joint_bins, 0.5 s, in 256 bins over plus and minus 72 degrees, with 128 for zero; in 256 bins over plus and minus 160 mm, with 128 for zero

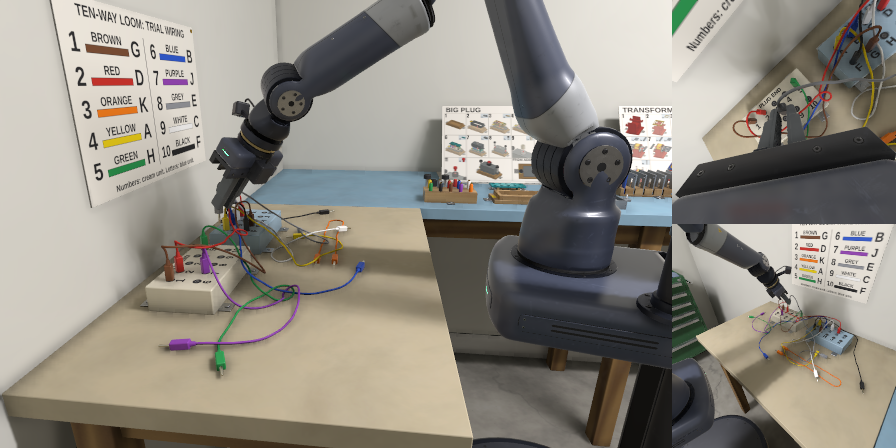R joints -22 37 84 -28 27 57, 624 176 156, 59 0 -81, -19 -97 -14, 11. Torso joints 534. Base. Camera 193 771 349, 33 -89 -32, -94 -35 -1

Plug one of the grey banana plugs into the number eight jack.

122 141 128 99 121 142 0 128 128 128 128
